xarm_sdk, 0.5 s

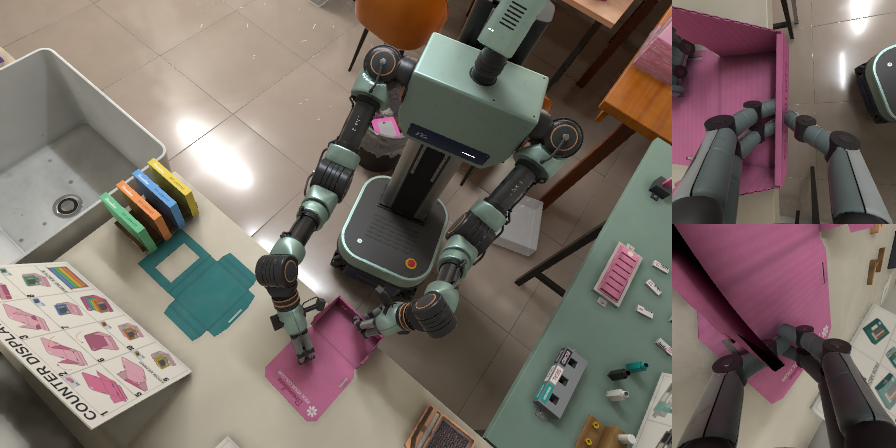R 775 -119 15, 46 54 -71, 47 53 71, 0, tips 0 -2 142, 12 2 145, -12 2 146. L 637 -23 25, 3 -48 -88, -91 36 -23, 1, tips 0 7 143, 12 -12 146, -12 -9 145. Base. Camera 950 -99 1039, -46 -8 -89, -39 91 12
right.set_servo_cartesian([775.1, -118.6, 14.8, 135.1, -0.3, 139.2])
right.set_gripper_position(0)
right.move_thumb(0.0, -2.4, 142.2)
right.move_index(11.5, 2.0, 145.5)
right.move_middle(-11.5, 2.3, 145.5)
left.set_servo_cartesian([637.1, -22.7, 25.0, -165.5, -25.1, -117.7])
left.set_gripper_position(4)
left.move_thumb(0.0, 7.5, 143.3)
left.move_index(11.5, -11.7, 145.9)
left.move_middle(-11.5, -8.9, 145.1)
base.move(0.0, 0.0, 0.0)

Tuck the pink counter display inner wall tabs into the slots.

right.set_servo_cartesian([775.5, -119.3, 12.5, 135.1, -0.2, 139.1])
right.move_thumb(0.0, 5.3, 138.0)
right.move_index(11.5, -6.5, 141.0)
right.move_middle(-11.5, -6.1, 140.9)
left.set_servo_cartesian([635.9, -21.7, 25.6, -157.3, -29.6, -120.9])
left.set_gripper_position(0)
left.move_thumb(0.0, -10.5, 133.3)
left.move_index(11.5, 9.5, 135.8)
left.move_middle(-11.5, 6.3, 137.0)
base.move(0.0, 0.1, 0.0)
